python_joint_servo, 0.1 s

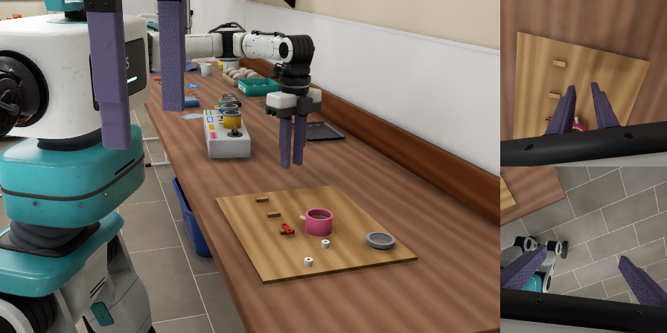R joints -10 127 38 95 -49 107 -152, 357 -362 391, 0 0 -100, 0 -100 0, 128. L joints 85 65 -82 114 90 -94 10, 408 303 113, 0 0 -100, 63 78 0, 28. Torso joints 361. Base. Camera 574 -839 531, -21 91 -35, 97 23 1
right.servo_j([-0.168, 2.222, 0.657, 1.666, -0.855, 1.863, -2.659])
right.gripper.move(0.128)
left.servo_j([1.488, 1.141, -1.428, 1.995, 1.569, -1.648, 0.168])
left.gripper.move(0.028)
torso.move(0.361)
base.move(0.000, 0.000, 0.000)

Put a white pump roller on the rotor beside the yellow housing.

right.servo_j([-0.168, 2.221, 0.657, 1.667, -0.855, 1.863, -2.659])
left.servo_j([1.478, 0.969, -1.429, 1.914, 1.541, -1.651, 0.099])
